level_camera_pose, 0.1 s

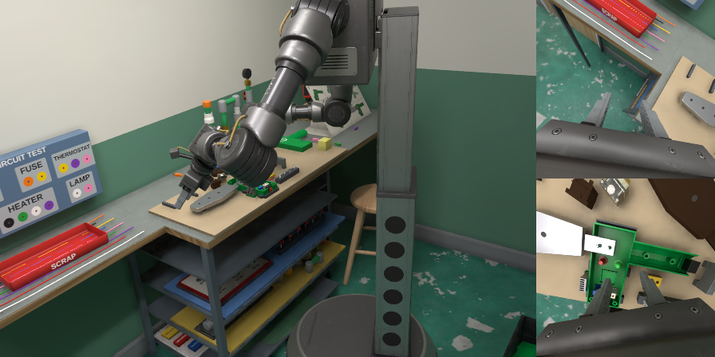R -109 705 1683, -6 100 1, 23 0 97, 48. L -299 611 1243, -55 82 15, 26 0 97, 50. Base. Camera 797, -3 41 91, 100 8 0
R473676671494600501523500597048 L425653561445582515526500597050 B500500500

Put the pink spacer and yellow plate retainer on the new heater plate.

R482677678499600501552500585048
